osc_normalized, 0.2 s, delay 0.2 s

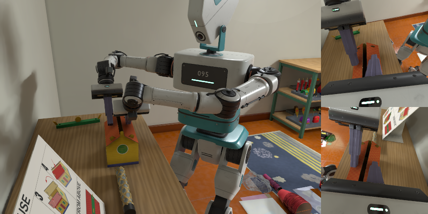R 439 -267 140, 50 51 -70, 72 -69 1, 0. L 385 -217 138, -50 -51 -70, -71 70 0, 0. Base. Camera 1148 394 579, -80 -48 -36, -52 86 1

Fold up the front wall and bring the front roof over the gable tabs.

[0.000, 0.001, 0.108, 0.000, 0.000, 0.000, 1.00, 0.008, 0.018, 0.123, 0.001, 0.000, 0.013, 0.38, 0.000, 0.000, 0.000]
